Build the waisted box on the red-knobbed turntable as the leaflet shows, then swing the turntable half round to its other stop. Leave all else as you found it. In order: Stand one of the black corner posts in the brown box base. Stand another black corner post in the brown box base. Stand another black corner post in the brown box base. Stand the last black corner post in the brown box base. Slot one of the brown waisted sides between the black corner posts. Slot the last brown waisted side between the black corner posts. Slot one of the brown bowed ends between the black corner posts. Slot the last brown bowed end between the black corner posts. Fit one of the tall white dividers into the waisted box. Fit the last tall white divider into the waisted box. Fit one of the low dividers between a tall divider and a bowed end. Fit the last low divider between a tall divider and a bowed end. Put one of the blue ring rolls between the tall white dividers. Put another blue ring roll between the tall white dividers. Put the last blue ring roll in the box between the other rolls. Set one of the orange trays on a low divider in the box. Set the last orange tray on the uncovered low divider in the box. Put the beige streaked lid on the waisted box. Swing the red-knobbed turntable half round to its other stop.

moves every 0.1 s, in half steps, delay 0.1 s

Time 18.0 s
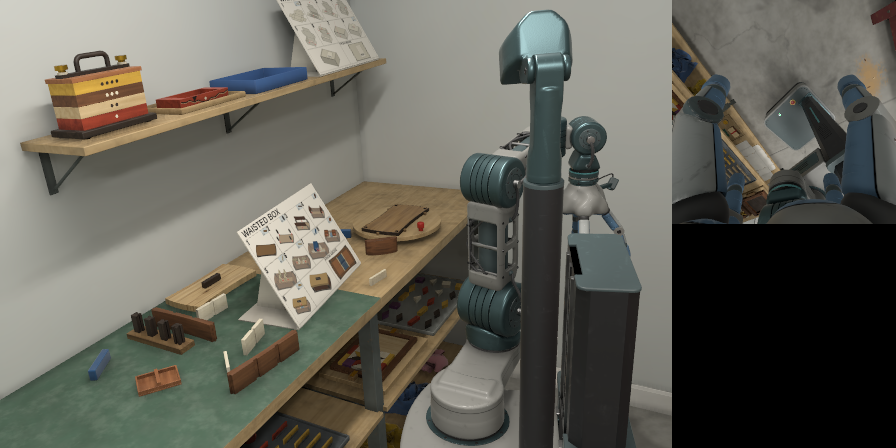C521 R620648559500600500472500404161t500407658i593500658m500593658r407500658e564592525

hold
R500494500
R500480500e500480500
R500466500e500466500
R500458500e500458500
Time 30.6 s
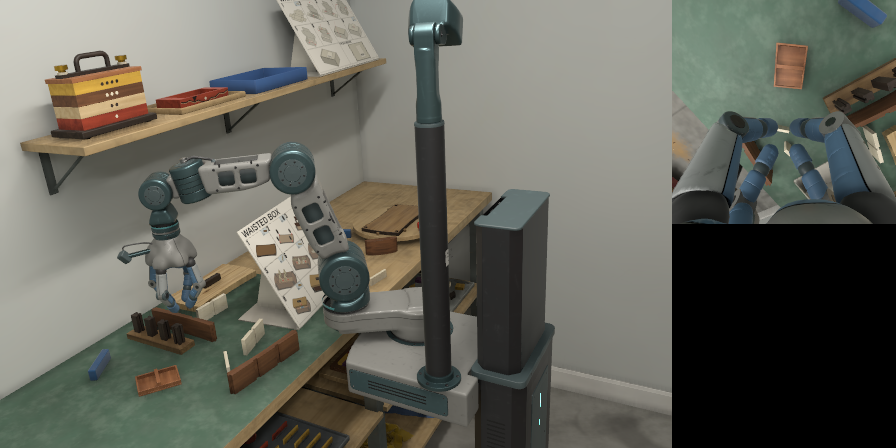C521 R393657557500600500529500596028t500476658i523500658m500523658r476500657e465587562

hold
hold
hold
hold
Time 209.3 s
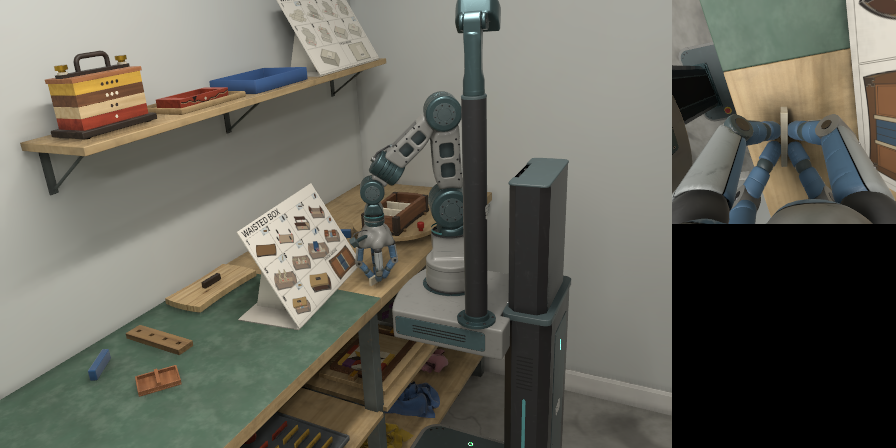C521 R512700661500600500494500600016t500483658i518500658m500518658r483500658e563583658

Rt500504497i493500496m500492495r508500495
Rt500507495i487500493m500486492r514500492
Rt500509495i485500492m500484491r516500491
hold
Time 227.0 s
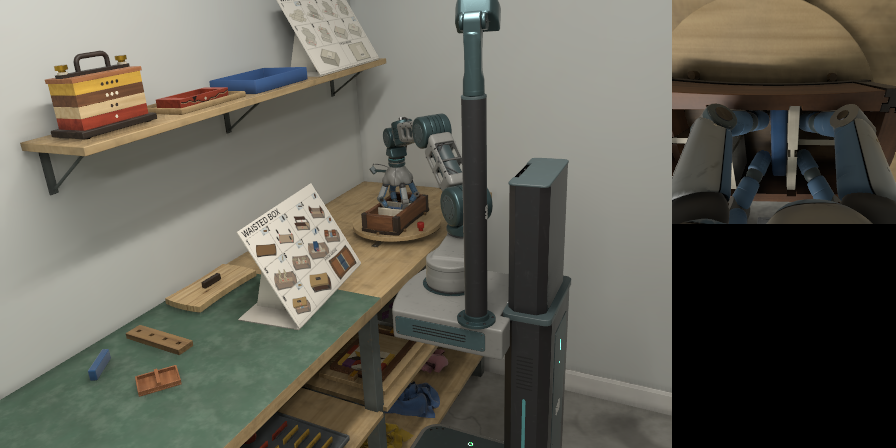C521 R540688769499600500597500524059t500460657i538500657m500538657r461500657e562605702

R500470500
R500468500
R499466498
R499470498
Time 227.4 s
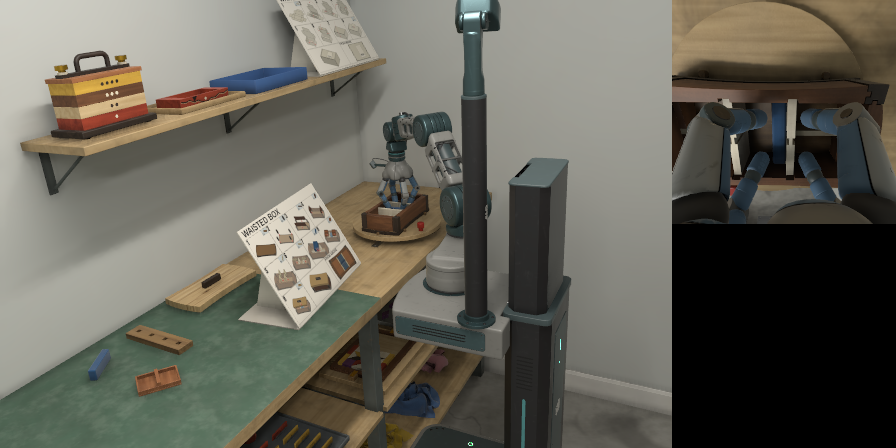C521 R540681769499600500597501524062t500460657i541500658m500541658r459500657e562604701

R500476500
R500488500
hold
hold
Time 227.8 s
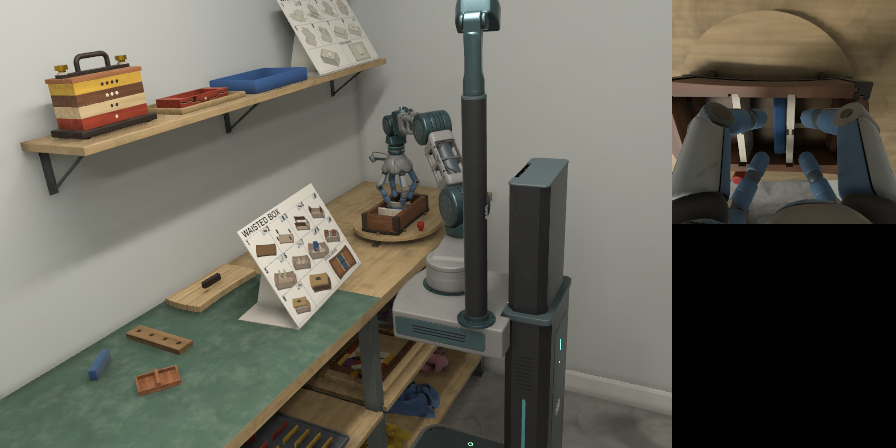C521 R540677769499600500597501524062t500460657i541500658m500541658r459500657e562603700

R500500500
hold
R501492495500496500500t500504500i495500500m500495500r505500500
R501476483500492500500
R506464459500480500500t500504500m500495500r505500500
R510458428500464500500i495500499m500495499r504500499
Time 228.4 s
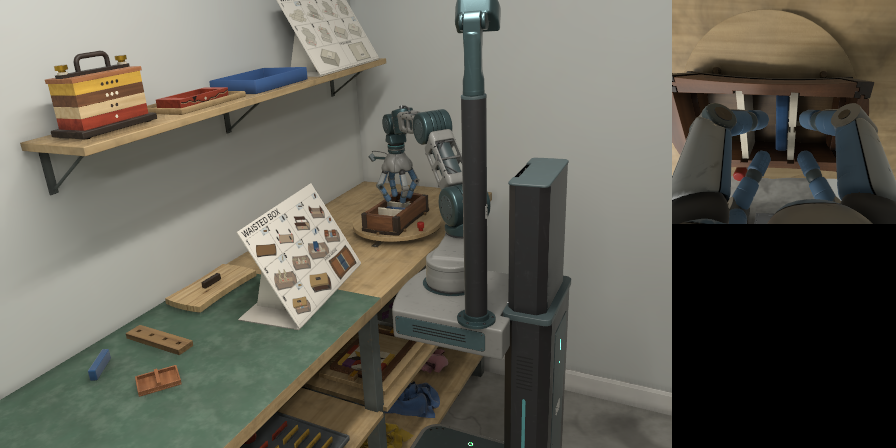C521 R540674766499600500596501528055t500463657i537500658m500537658r463500657e563600696

R513466403500450500500t500499500i499500500m500499500r501500500
R517480389499444498500t500502500i495500499m500495499r505500499
R514492393499446498500t500501500i501500500m500501500r499500500
R512498404497452499500e541474426
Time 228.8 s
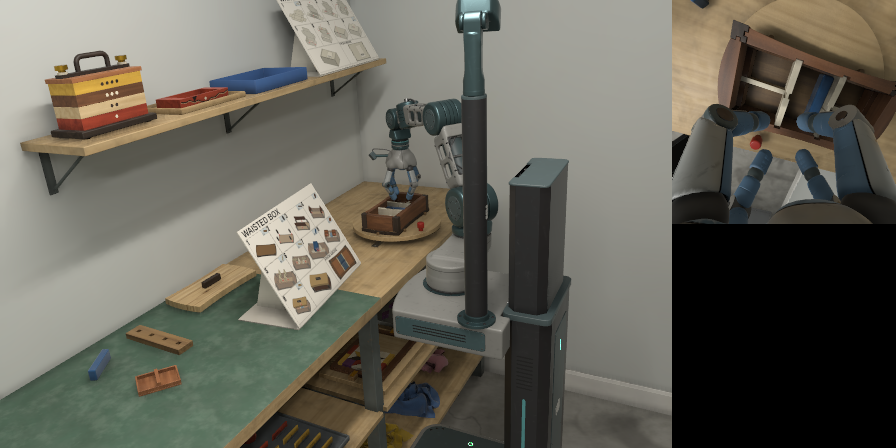C521 R543669746500600501580499560049t500465657i533500657m500533657r467500657e571589678

R510500424497462499500r498500501
R509500445497472499500
R504500467498484501500
R501500486498494501500
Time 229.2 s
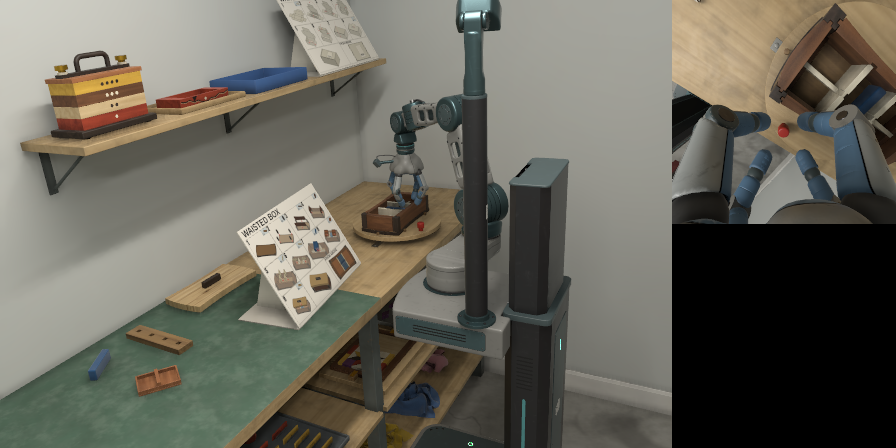C521 R545668732500600501562499579051t500465657i535500657m500535657r465500658e577586668

R501500497
hold
hold
hold
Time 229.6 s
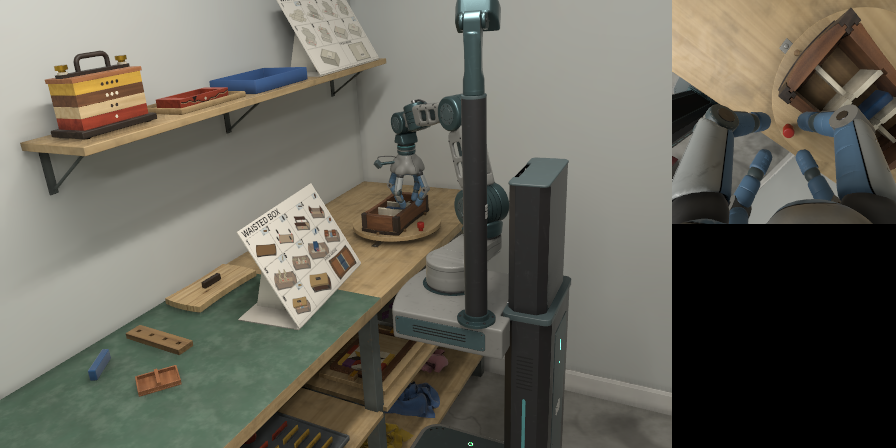C521 R545668731500600500561500579051t500465657i535500657m500535657r465500658e577586668

B499500496
B496500488
B493500478
B490500470
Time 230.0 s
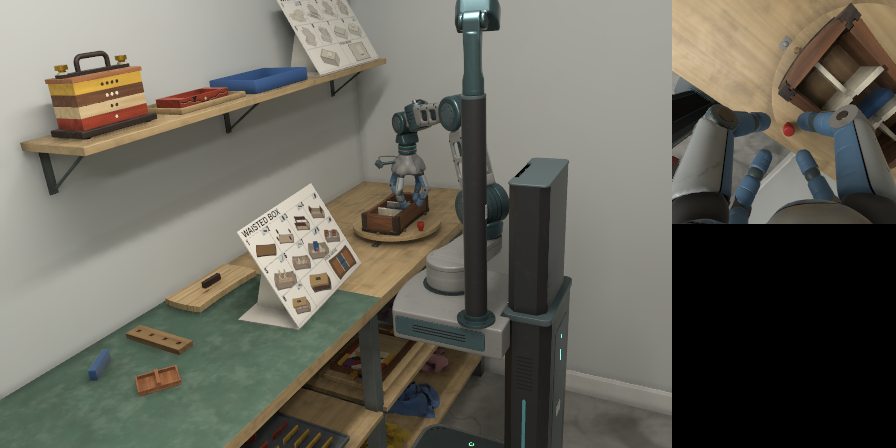C521 R548668731500600500563500578051t500465657i535500657m500535657r465500658e580586667

R502500499 B487500462
B485501455
B483501448
R503500501 B481501442
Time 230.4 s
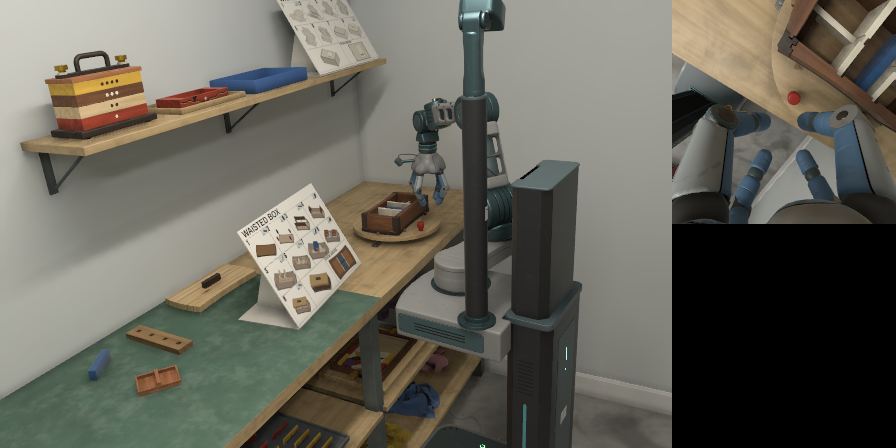C521 R569668729500600500572500569051t500465657i535500657m500535657r465500658e593586662

B478501437
B477502432
B475502427
B474502424
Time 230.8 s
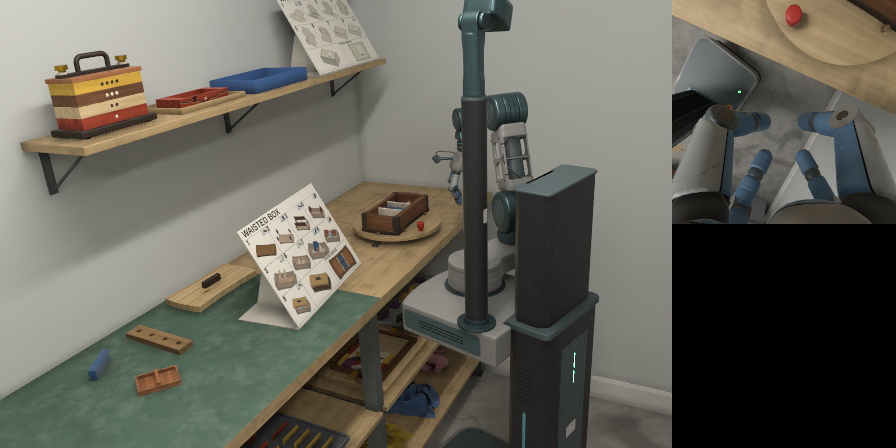C521 R601668722500600500584500554051t500465657i535500657m500535657r465500658e612586650

B474502423
B473502420
B473502420
B473502420
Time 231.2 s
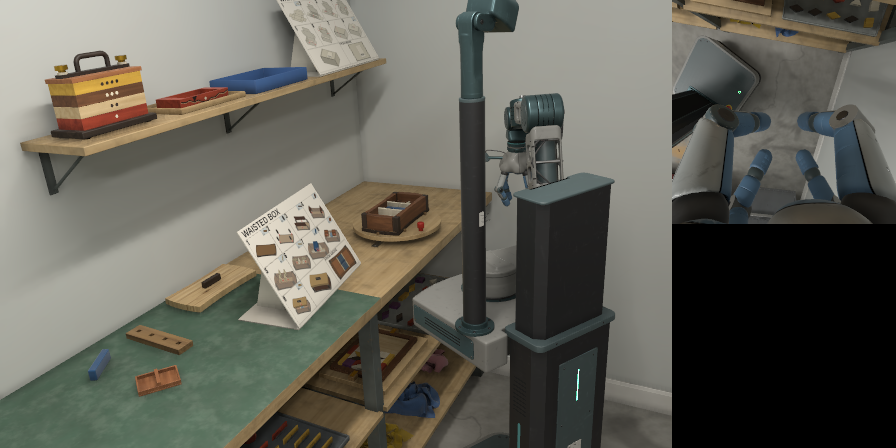C521 R637669704500600500595500532051t500465657i535500657m500535657r465500658e630586632

B473502421
B473502422
B474502425
B476502429
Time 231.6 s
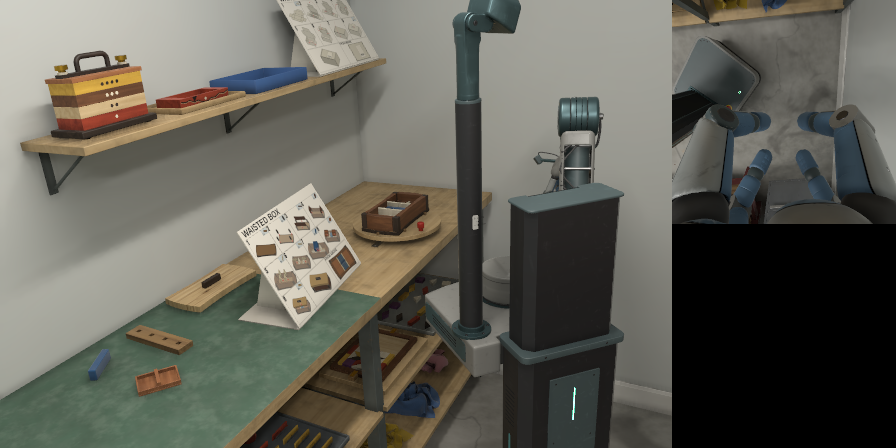C521 R667668678500600500600500508051t500465657i535500657m500535657r465500658e643586610

B478502435
B480502440
B481502446
B483501452
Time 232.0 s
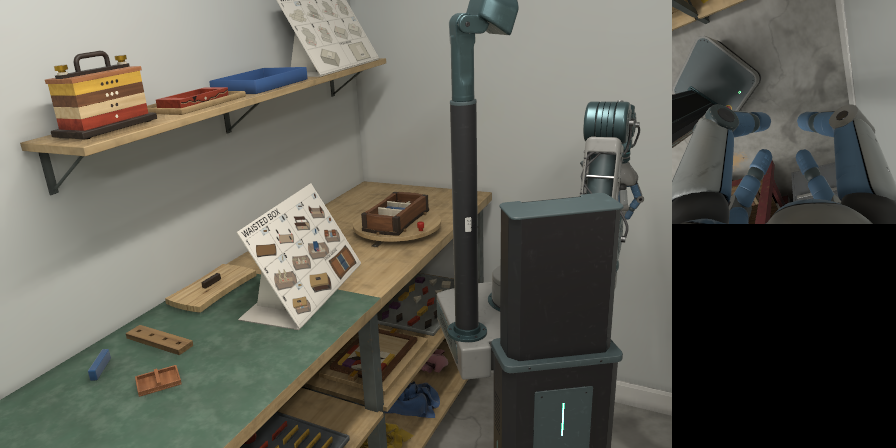C521 R687668652500600500599500488051t500465657i535500657m500535657r465500658e650586591

B486501460
B489501466
R499500503 B491501473
B494501482
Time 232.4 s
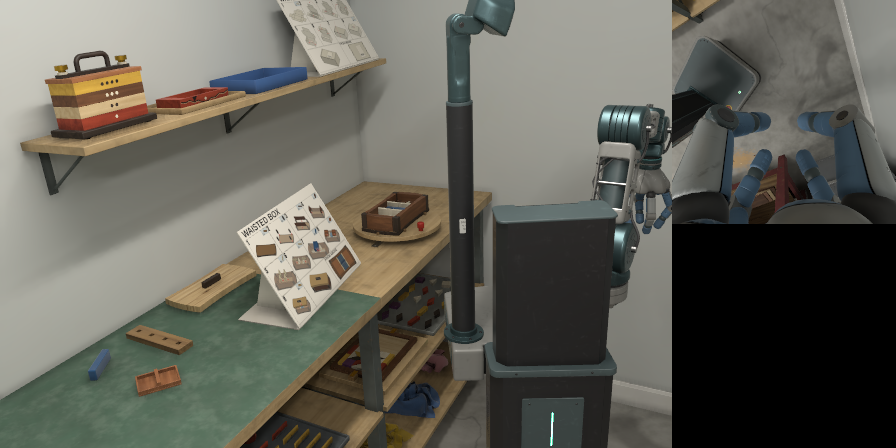C521 R696668635500600500597500476051t500465657i535500657m500535657r465500658e651586580

R498500504 B497501491
B497501500
B490501511
B478500525
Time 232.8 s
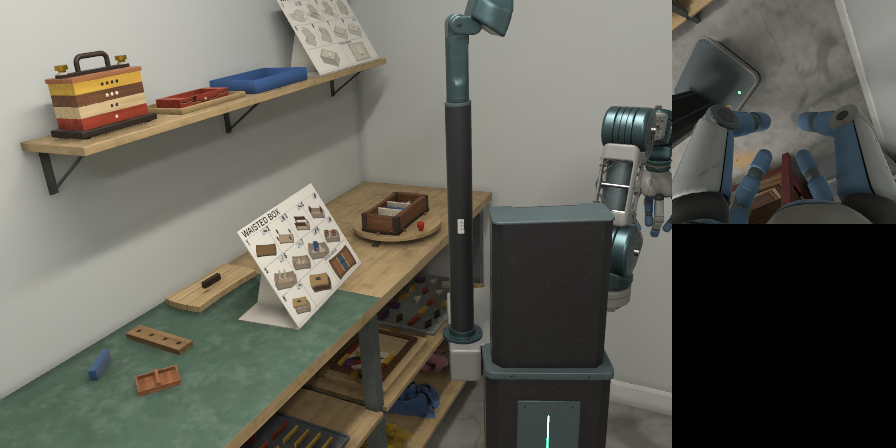C521 R697669632500600500597500474051t500465657i535500657m500535657r465500658e651586577

B466499542
R496498498 B456498556
R498500501500498500500 B448497564
B442496571
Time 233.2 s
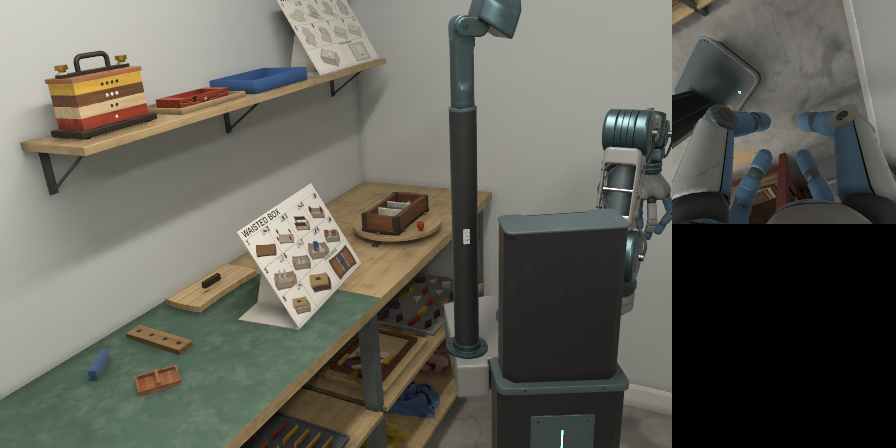C521 R686668627500600500599500486051t500465657i535500657m500535657r465500658e646586567

B438496575
B436495577
R500498500 B435495576
B438495573
